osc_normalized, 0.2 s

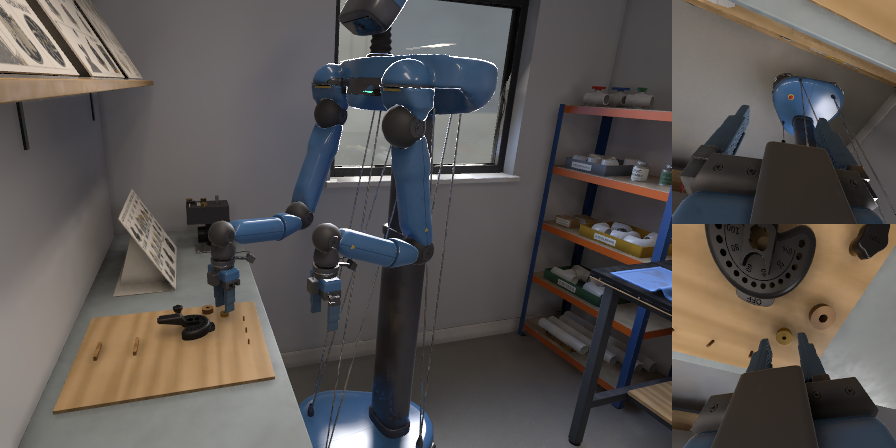R 507 -20 907, 0 0 -100, 37 -93 0, 39. L 299 234 954, 0 0 -100, 0 -100 0, 94. Base. Camera 758 1171 1541, -44 -85 -30, -89 45 4

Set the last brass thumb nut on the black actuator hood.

[0.004, 0.003, -0.022, 0.000, 0.000, 0.000, 0.18, 0.000, 0.000, 0.000, 0.000, 0.000, 0.000, -1.00, 0.000, 0.000, 0.000]
